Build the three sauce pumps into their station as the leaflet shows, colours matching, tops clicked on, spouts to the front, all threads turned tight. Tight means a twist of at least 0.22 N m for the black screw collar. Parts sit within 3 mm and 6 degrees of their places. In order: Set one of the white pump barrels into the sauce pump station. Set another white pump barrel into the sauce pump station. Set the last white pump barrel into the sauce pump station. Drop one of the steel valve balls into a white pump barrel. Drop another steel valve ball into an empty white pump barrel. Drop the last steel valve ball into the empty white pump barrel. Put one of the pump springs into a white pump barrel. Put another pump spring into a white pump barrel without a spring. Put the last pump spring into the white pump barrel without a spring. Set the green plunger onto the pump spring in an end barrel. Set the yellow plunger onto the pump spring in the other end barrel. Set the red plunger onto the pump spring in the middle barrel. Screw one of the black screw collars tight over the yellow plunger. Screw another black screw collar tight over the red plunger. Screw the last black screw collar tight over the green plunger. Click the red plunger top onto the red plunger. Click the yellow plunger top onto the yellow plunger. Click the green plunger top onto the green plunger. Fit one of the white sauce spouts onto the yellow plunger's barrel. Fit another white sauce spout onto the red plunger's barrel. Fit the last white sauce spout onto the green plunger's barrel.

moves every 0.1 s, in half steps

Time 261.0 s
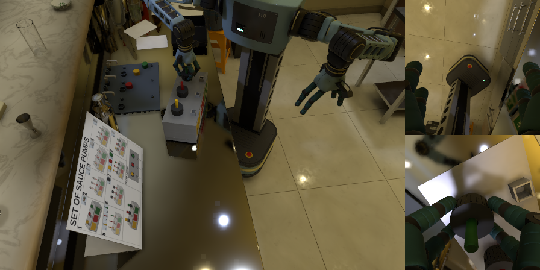C552 R481707497501600500584500446036t519474630i519526631m481527631r481473631e439642561 L594663410500600501404500473112t519566631i519434631m481434631r481566631e651638452

R501500502498400501500e500498500
R499498503498378501500i500501500
R501498502500370500500i500502500r500499500
R501498502500366500500t500499500m500501500r500498500
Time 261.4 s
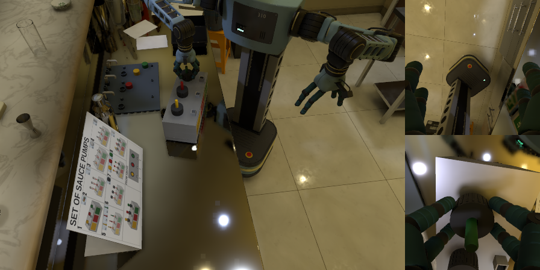C552 R481707497501600500600499510038t519473630i519527631m481528631r481472631e439642561 L594663410500600501404500473112t519566631i519434631m481434631r481566631e651638452

R501500502498366501500t500498500i500503500e499502498
R500500504498366501500m500501500
R500500504498368501500
R500500504500368500500m500501500
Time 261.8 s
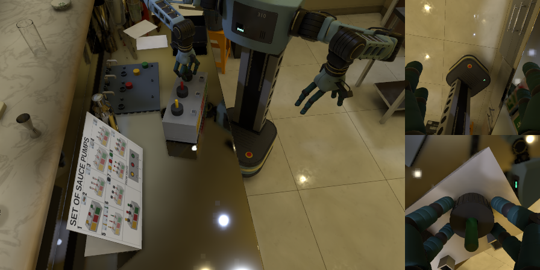C552 R481707498500600500561500579042t519471630i519529630m481529631r481471631e439643561 L594663410500600500404500473112t519566631i519434631m481434631r481566631e651638452

R501498502500366500500e499500498
R501498502498366501500
R501500502497366499500t499499500
R501500502497368499500t499499500e502498499
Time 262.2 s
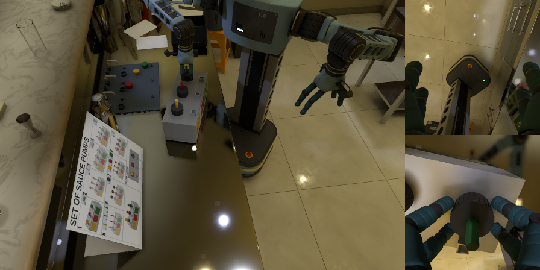C552 R481707498500600500484500599042t519471630i519530630m481530631r481471631e439644561 L594663410500600501404500473112t519566631i519434631m481434631r481566631e651638452

R499500503500368500500t499499500
R499498503500366500500t500500501
R501498502500366500500
R501500502497366499500
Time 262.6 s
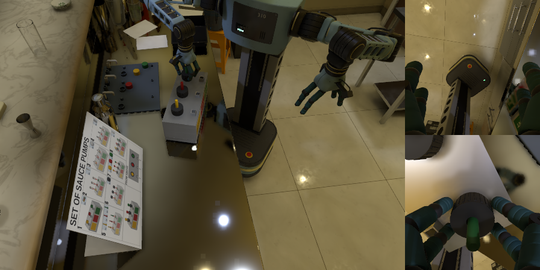C552 R481707498500600501417500556043t518470631i519530630m481530631r481471631e439644561 L594663410500600501404500473112t519566631i519434631m481434631r481566631e651638452

R501500502497366499500e500502500
R499500503497368499500
R499498503500368500500
R501500502500368500500
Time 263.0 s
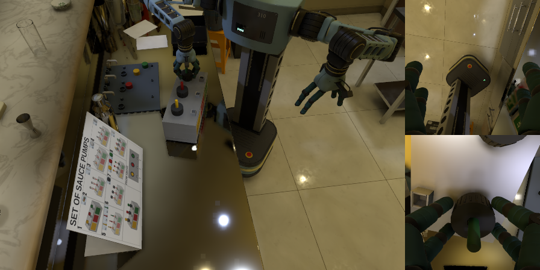C552 R481707498500600500402500479043t519470631i519530630m481530631r481471631e439644561 L594663410500600500404500473112t519566631i519434631m481434631r481566631e651638452

R501500502500366500500e499500498
R501500502499366498500
R499498503499366498500
R499498503497366499500e502500499
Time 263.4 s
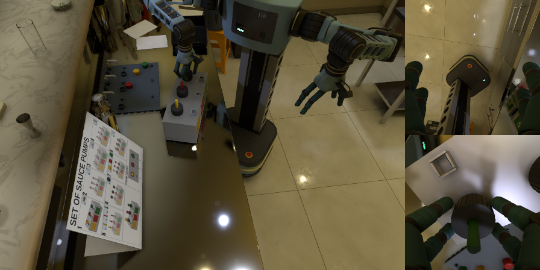C552 R481707497501600500448501414043t519470631i519530630m481530631r481471631e439645561 L594663410500600501404500473112t519566631i519434631m481434631r481566631e651638452

R499500503498366501500
R501500502498368501500
R501500502500374500500
R501500502500412500500
